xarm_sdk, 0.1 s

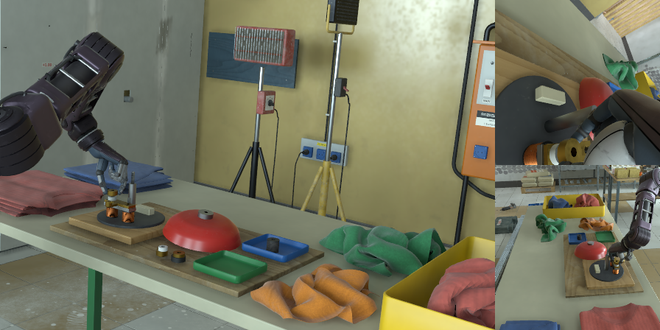R 503 4 103, -18 -19 -97, 70 -71 1, 11, tips 12 22 104, 13 54 105, 5 37 53, -9 35 47, -18 35 43. Base. Camera -644 -1062 505, 84 51 -20, 53 -84 7
arm.set_servo_cartesian([503.4, 3.7, 103.3, 179.6, 14.9, 44.6])
arm.set_gripper_position(114)
arm.move_thumb(11.8, 22.4, 104.1)
arm.move_index(12.6, 54.2, 105.1)
arm.move_middle(5.4, 37.3, 53.0)
arm.move_ring(-8.8, 35.3, 46.9)
arm.move_little(-18.3, 35.0, 42.6)
base.move(0.0, 0.0, 0.0)

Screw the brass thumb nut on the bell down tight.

arm.set_servo_cartesian([502.1, 4.9, 103.9, 180.0, 15.1, 45.4])
arm.set_gripper_position(0)
arm.move_thumb(15.0, 36.8, 100.1)
arm.move_index(14.7, 40.9, 101.2)
arm.move_middle(5.4, 36.9, 53.3)
arm.move_ring(-8.5, 35.1, 47.1)
arm.move_little(-17.9, 35.1, 42.5)
base.move(0.1, 0.0, 0.0)
